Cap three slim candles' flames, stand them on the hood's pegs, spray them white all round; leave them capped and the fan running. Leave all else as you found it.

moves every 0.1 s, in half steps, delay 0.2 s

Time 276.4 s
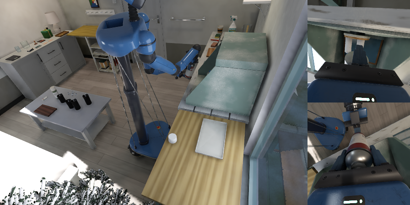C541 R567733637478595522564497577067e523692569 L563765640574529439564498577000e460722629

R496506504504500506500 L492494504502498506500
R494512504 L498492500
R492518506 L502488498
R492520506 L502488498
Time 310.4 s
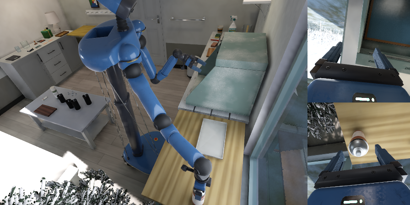C541 R536732344500600500535500594094e494679412 L576679544580537452551500586094e479719581

R500480500
hold
hold
hold
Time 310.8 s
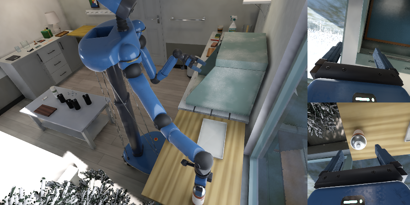C541 R536724344500600500535500594094e494678411 L576679544580537452551500586094e479719581

hold
hold
R500500498
hold
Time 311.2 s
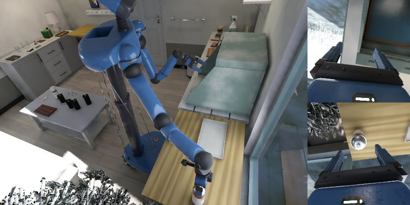C541 R536724344500600500535500594094e494678411 L576679544580537452551500586094e479719581

hold
hold
hold
hold
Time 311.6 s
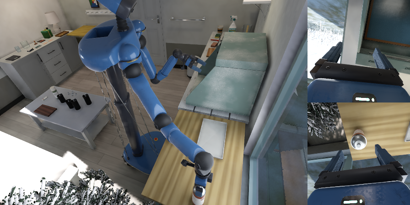C541 R536724344500600500535500594094e494677411 L576679544580537452551500586094e479719581

hold
hold
hold
hold
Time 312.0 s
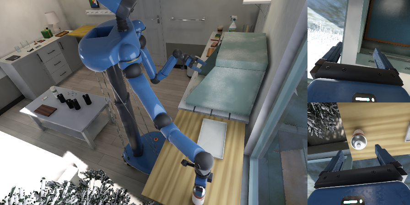C541 R536724344500600500535500594094e494677411 L576679544580537452551500586094e479719581

hold
hold
hold
hold
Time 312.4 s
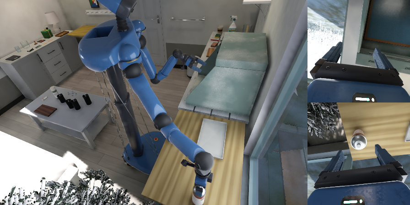C541 R536724344500600500535500594094e494677411 L576679544580537452551500586094e479719581

hold
hold
hold
hold
